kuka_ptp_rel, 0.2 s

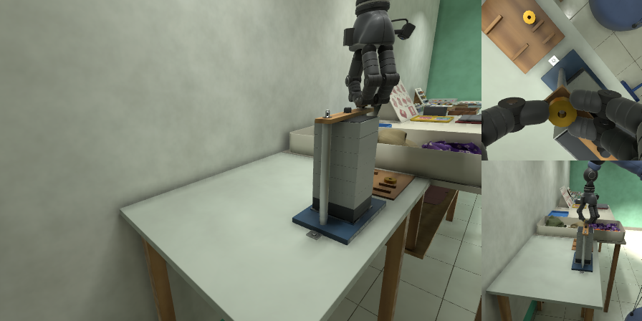R joints 130 51 -124 130 -74 17 57, 589 -292 231, 0 0 -100, -29 96 0, 17, tips 0 -23 158, 15 17 159, -15 17 160. Torso joints 658. Camera 657 305 286, 34 -90 -29, -94 -33 -6

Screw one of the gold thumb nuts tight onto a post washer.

PTP_REL {A1 -0.49, A2 0.32, A3 0.76, A4 -0.09, A5 -0.52, A6 0.11, A7 20.61}
GRIP(2.5)
